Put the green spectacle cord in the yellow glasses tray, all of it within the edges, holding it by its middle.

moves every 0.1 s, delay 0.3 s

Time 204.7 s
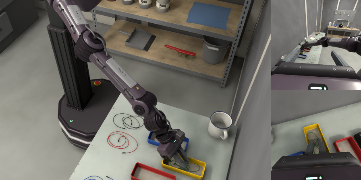C548 R542760389555575463444500417016e451673460 L486646529487521403401504514110e512697620

R488467509
R485462512500500500534e467473483
R481459515e465473485
R480462515500500500500e468478489
R482467514
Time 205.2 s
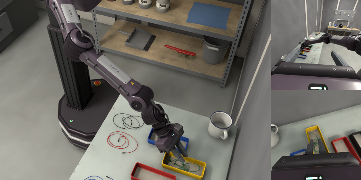C548 R538748392555574462444500417016e437662450 L486646528487521403401504514110e512697620

R486475512
R490482508
R494489505
hold
R499498502
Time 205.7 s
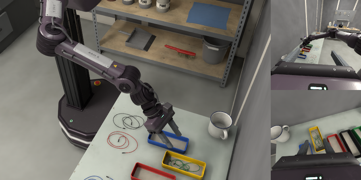C548 R529731399555574462444500417050e421653446 L486646529487521403401504514110e512697620

hold
hold
hold
hold
R499498502
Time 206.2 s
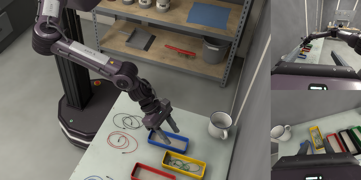C548 R528730399555574462444500417050e420653446 L486646528487521403401504514110e512697620

hold
R499498502
hold
hold
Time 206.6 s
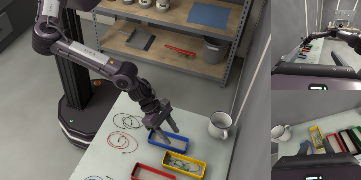C548 R527730399555574462444500417050e420653446 L486646529487521403401504514110e512697620

hold
hold
hold
hold
hold
hold
hold
hold
hold
hold
hold
R499498501
done
